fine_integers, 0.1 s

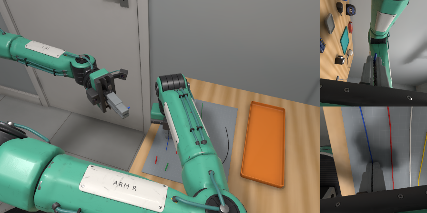R 442 -474 815, 0 0 -100, 17 -99 0, 1. L 325 -383 1014, -55 -83 0, 0 0 100, 3. Camera -70 -609 1506, 65 21 -73, 32 -95 1
44202,-47398,81500,31287,2715,16,89,32492,-38303,101393,15241,-4538,-4601,327

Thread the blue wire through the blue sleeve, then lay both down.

44273,-47387,82072,31310,2580,1,343,32496,-38304,101390,15237,-4543,-4597,499
